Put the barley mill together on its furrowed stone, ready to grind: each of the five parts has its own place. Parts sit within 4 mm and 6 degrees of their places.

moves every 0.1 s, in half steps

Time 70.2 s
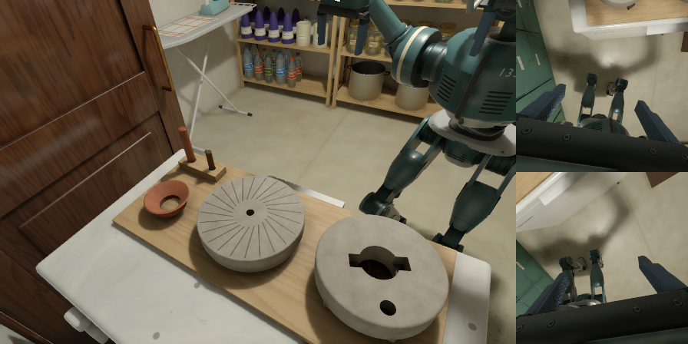C542 R543568446499600500436499577110e565542512 L601555374501600500436500577110e670527382

hold
B502499501
B506495504
B512490508
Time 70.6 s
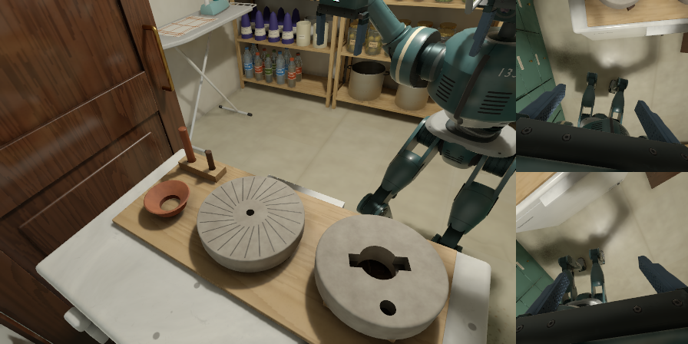C542 R541568445499600500436499577110e563542512 L600555374500600500436500577110e669527382

B519485511
B526480515
B531476519
B536472522
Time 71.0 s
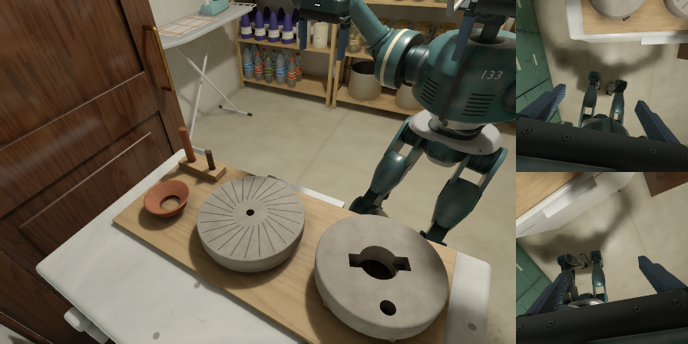C542 R528568439499600500432499574110e549542507 L589555370500600500432500573110e660526382

B540469524
B544467526
B546465527
B548463528
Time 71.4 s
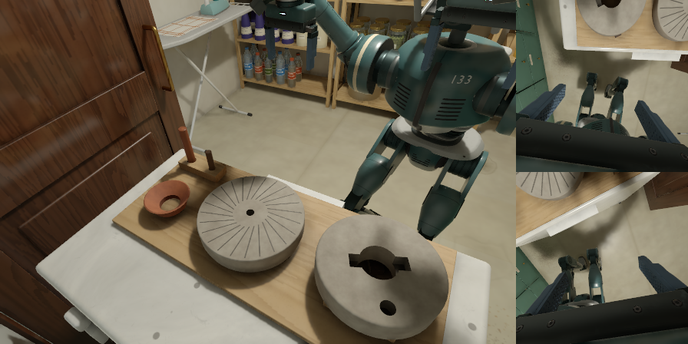C542 R506568427499600500427499568110e523542498 L573555364500600500427500568110e643526381

B549462529
B549463530
B548464529
B545466527
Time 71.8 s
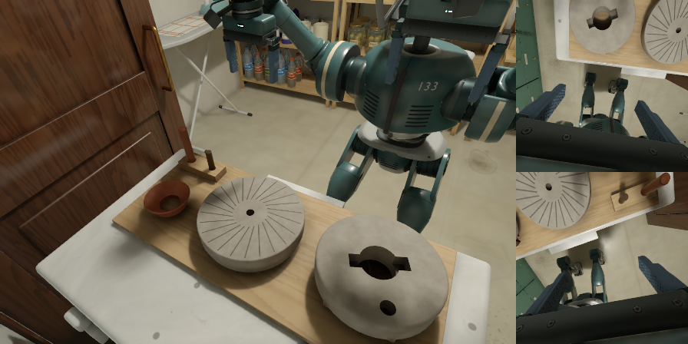C542 R484569413499600500421499562110e494542484 L556555355500600500421500562110e624527378

B543467525
B539470523
B535473522
B530477519
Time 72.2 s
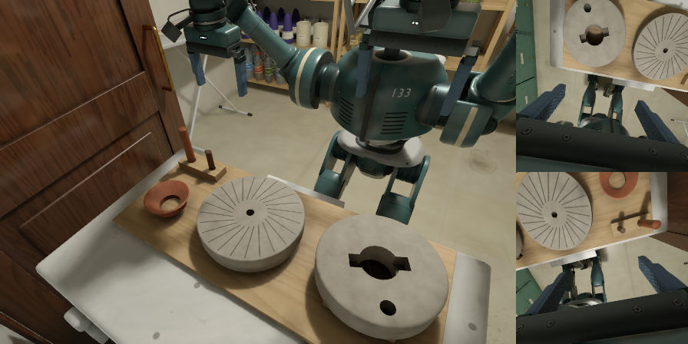C542 R467569400499600500417499556110e472542471 L543555347501600500417500556110e609527375

B524481515
B518486511
B512490507
hold
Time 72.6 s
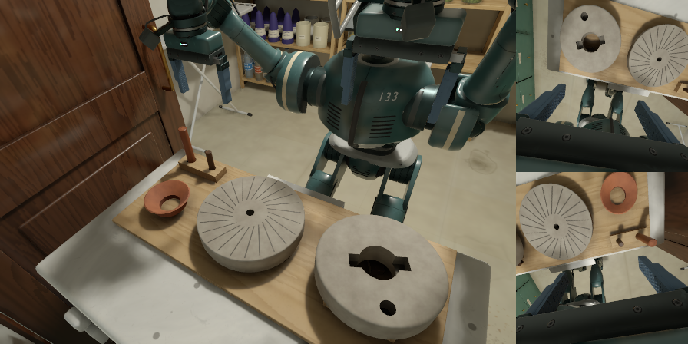C542 R460569394499600500416499554110e461542464 L537555344501600500416500554110e601527373

hold
hold
hold
hold
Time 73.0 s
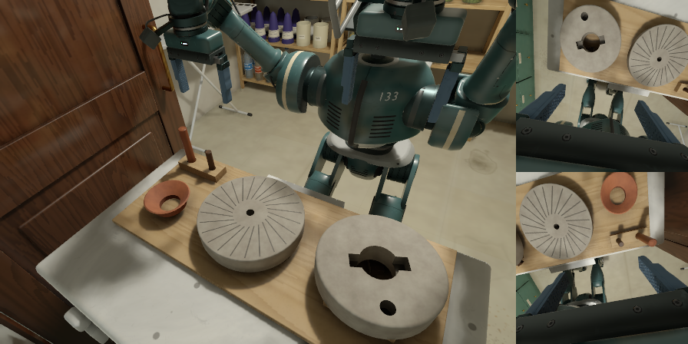C542 R461568394499600500416499554110e461542464 L538555344500600500416500554110e601526373

hold
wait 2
R498500501
R492502506496502501500
R483504513492504503500e500500530
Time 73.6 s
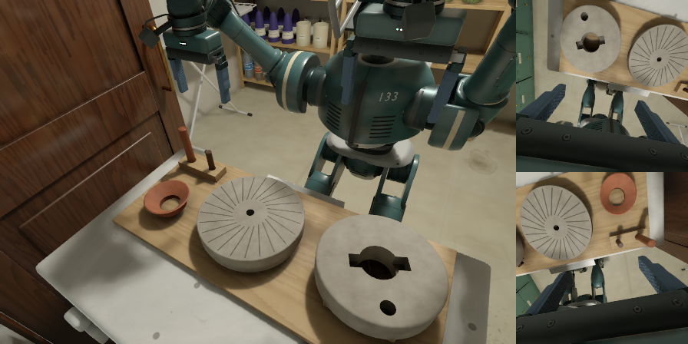C542 R459569395499600498416500555110e460542465 L537555344500600500416500554110e601526373

R474506522488504504500e505500546
R468508527484506505500e506504561
R463514533478506504500e502514572
R459522536475506504500e502520582
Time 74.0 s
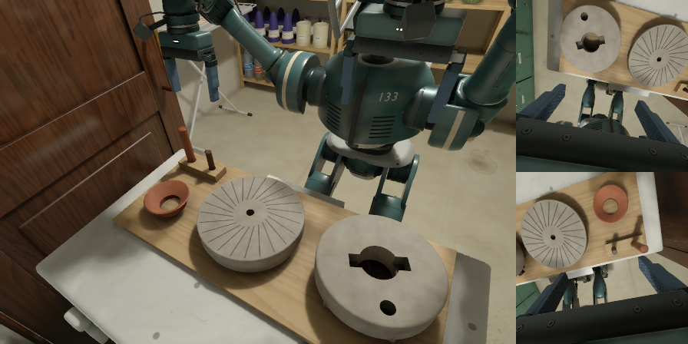C542 R452571401495599485418504558110e461543477 L537555344500600500416500554110e601527373

R462530536474504502500e501528584
R467536533472502499500e501536584
R475540527470498497500e499546578
R485544519470496497500e497552572
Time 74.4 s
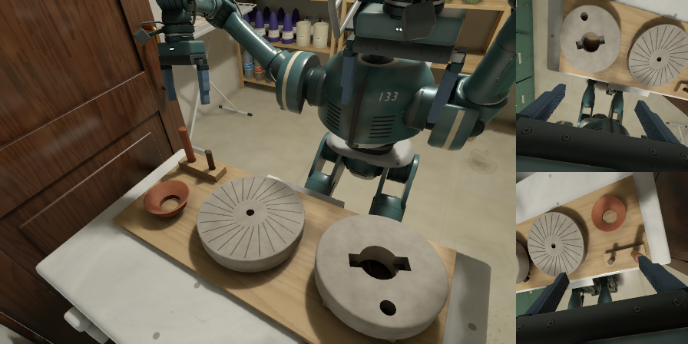C542 R446579408496594465419517556110e461551495 L537555344500600500416500554110e601527373

R496546508472492496500e496554561
R507542500474490495500e495554549
R514538495476490495500e492552539
R517530489479490496500e492546529
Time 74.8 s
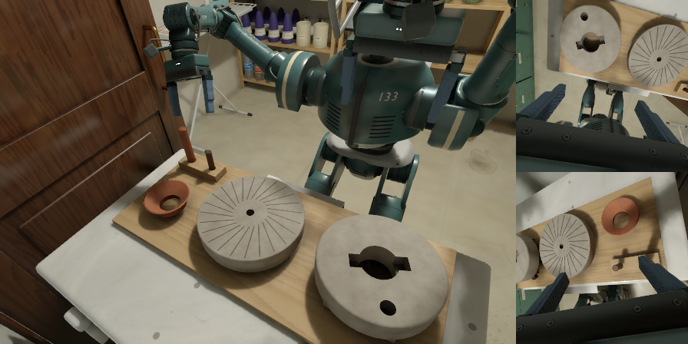C542 R446587408501586450416528547110e460562506 L537555344500600500416500554110e601527373

R517524489483492498500e495534519
R516516491488494497500e495526514
R509508496493496498500e498514507
hold
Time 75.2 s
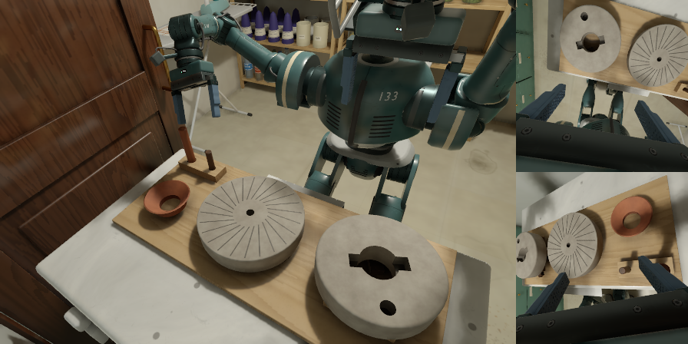C542 R449591406505581442415534540110e459568509 L537555344500600500416500554110e601526373

hold
hold
R500500500
R500500497
R501496494
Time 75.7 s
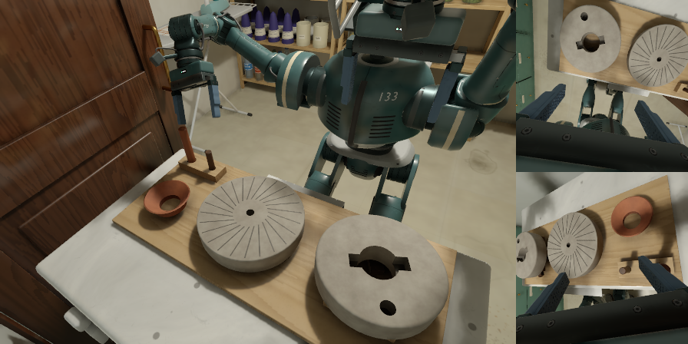C542 R449591406505581442415534540110e459568509 L537555344500600500416500554110e601527373

R500492487499498498500
R500486477498496494500
R503484468498496491500e487486473
R504482462497496490500e483488468
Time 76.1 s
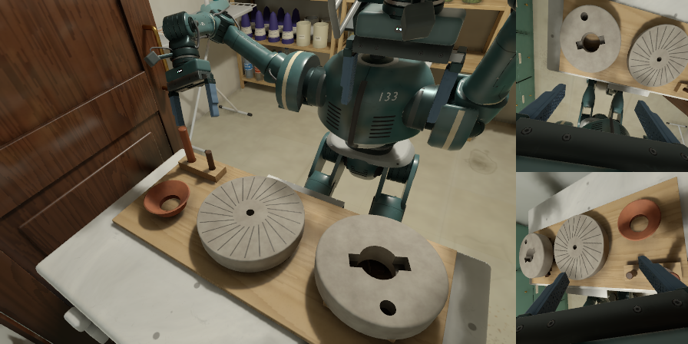C542 R450588400510580441416538538110e458565505 L537555344501600500416500554110e601527373

R507482460496496488500e483488465
R507482460496496488500e485488467
R508486461496496491500e486492468
R507490470496496491500e488496474
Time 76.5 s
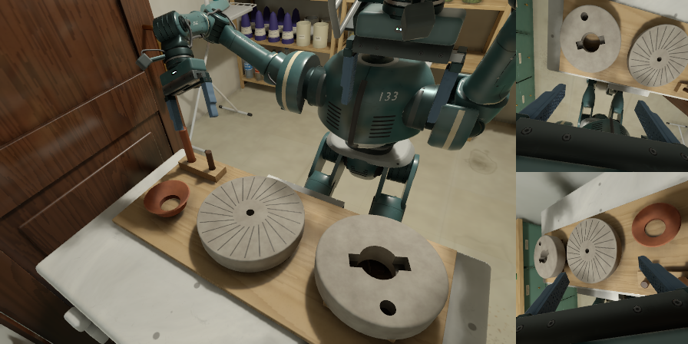C542 R451585393517578440417545534110e454562497 L537555344501600500416500554110e601526373

R504492479497496492500e492498483
R503494490e496500491
hold
hold
hold
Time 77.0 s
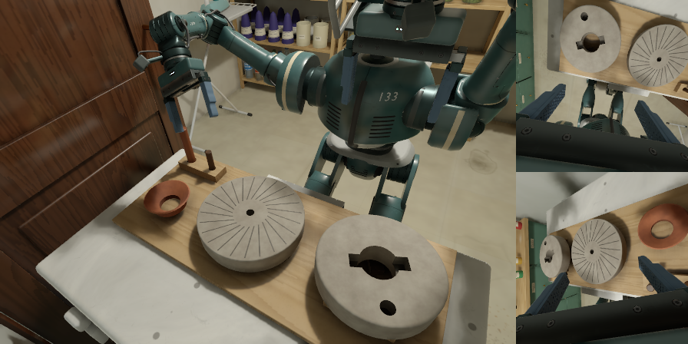C542 R452583390521577439418548532110e453562495 L537555344500600500416500554110e601527373

hold
R500500500499502498500
R503496500497504492500
R504492499496508488500
R506488501492510483500e504504512
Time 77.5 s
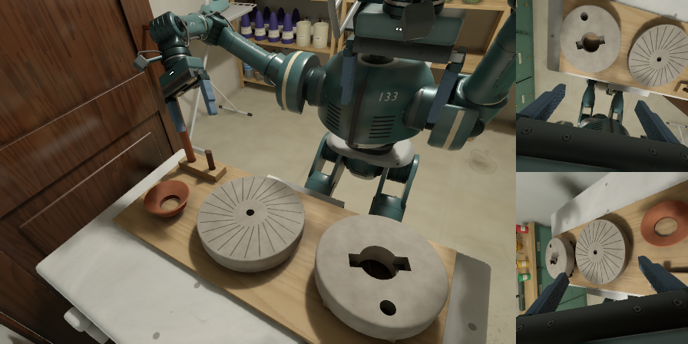C542 R453582390523574436423553534110e453563496 L537555344501600500416500554110e601527373

R508484501491512479500e505506516
R510480500489516473500e503510518
R510476500490518467500e502514516
R510472500488518461500e502518519
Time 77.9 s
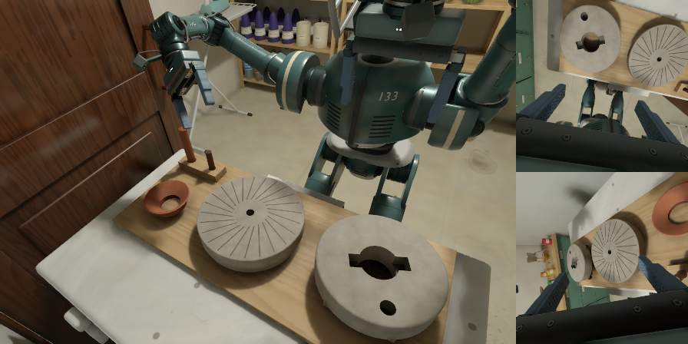C542 R455578390530563428440571537110e454565499 L537555344501600500416500554110e601526373

R510466500487520457500e503520520
R510462500487522450500e501524522
R511458502485520444500e501530522
R511452502486520438500e501530522
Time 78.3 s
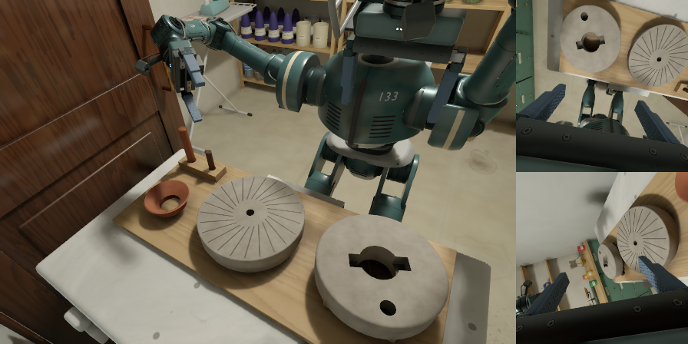C542 R457571390537545419471589536110e454570504 L537555344500600500416500554110e601526373

R508448501486518433500e500532520
R507444502487516427500e498536517
R502444503488514421500e495542514
R498440504490510417500e493542510
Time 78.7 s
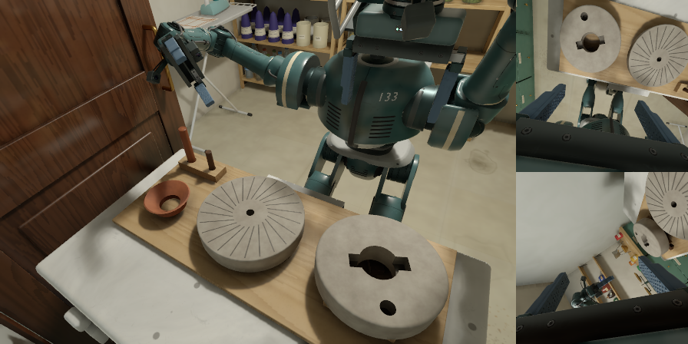C542 R458558391542511410531591526110e454578508 L537555344500600500416500554110e601527373

R496440505491506412500e492542506
R492442503492500408500e490546503
R491446502496496405500e488542494
R489448498498490401500e486542491
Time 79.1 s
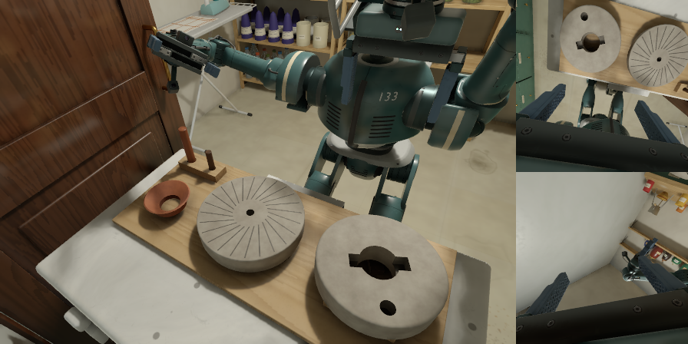C542 R456546392539479410582552523110e452586508 L537555344500600500416500554110e601527373

R489452496499484400500e485538487
R488460491504478399500e481532482
R491468484509472400500e482530476
R496476478512468400500
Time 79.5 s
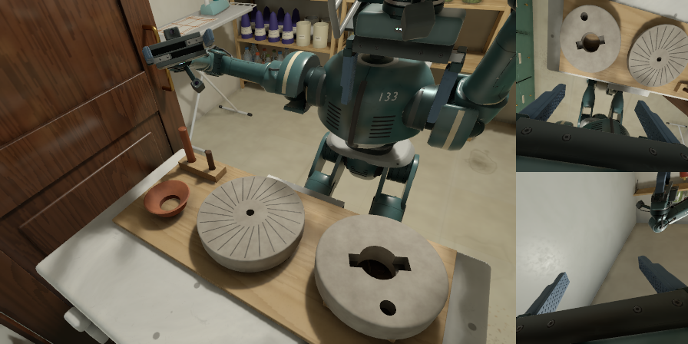C542 R454538390529456415591485539110e449593504 L537555344500600500416500554110e601527373

R501486469518464401500
R509492463520462404500e481512465 Le500498500
R517498457524462406500e484502462
R527508447532456397500e481492459 Le498498501
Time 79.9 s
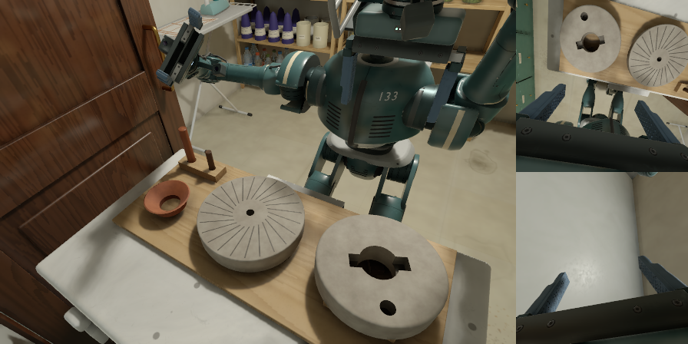C542 R456537382520452415545427551110e445597497 L537555344501600500416500554110e601526373

R534522439539458402500e483490455
R528534438542466413500e487484460
R525548433549472412500e487476460
R519562430556480412500e487472457
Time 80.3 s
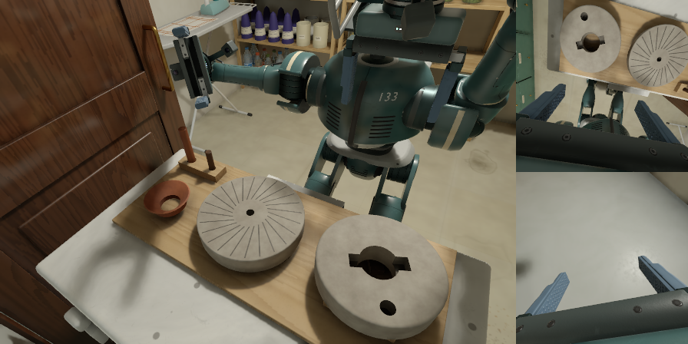C542 R461545368515469406477406527110e441593488 L537555344501600500416500554110e601527373

R512578430563490414500e490464454
R506590438568500418500e494456456
R501600449572510420500e498448458
R496606465573518424500e503446460
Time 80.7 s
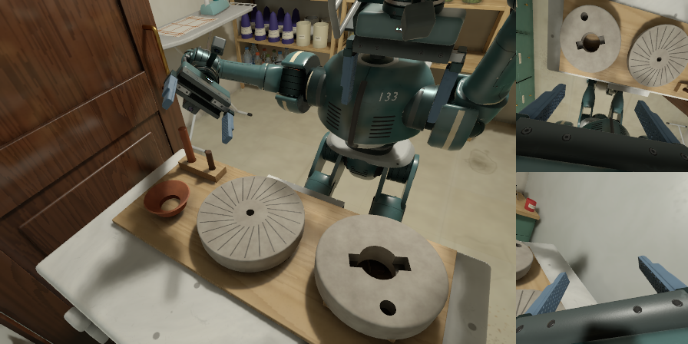C542 R462561357508505400431428491110e440585479 L537555344501600500416500554110e601527373

R491604484572528433500e507442467
R488598504569534442500e511442472
R489586521565540450500e515444476
R487572535560544457500e517446479
